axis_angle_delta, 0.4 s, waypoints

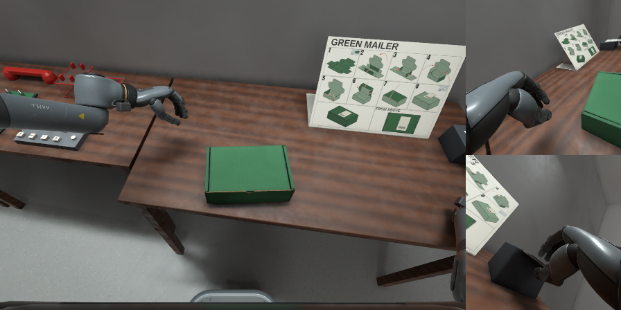R 509 -768 76, 79 -42 -45, 40 -21 89, 23, tips 17 27 123, 25 67 125, 6 67 124, -14 67 121. L 603 157 158, -8 -46 -88, -80 56 -22, 10, tips 17 -33 123, 25 -60 125, 6 -60 124, -14 -61 121. Base. Head 0 54. Camera 123 0 639, 58 0 -81, 0 -100 0

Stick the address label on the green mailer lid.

right position: 0.7 -0.2 0.0; rotation: 0.10 0.99 0.00 0.7; gripper: 2.3; thumb: 0.0 0.1 -0.1; index: 0.0 0.0 0.0
left position: 0.1 0.0 0.0; gripper: 1.1; thumb: 0.0 0.1 0.0; index: 0.0 0.0 0.0; middle: 0.0 0.0 0.0; ring: 0.0 -0.1 0.0
base: 0.0 0.0 0.1
head: -1.0 0.1
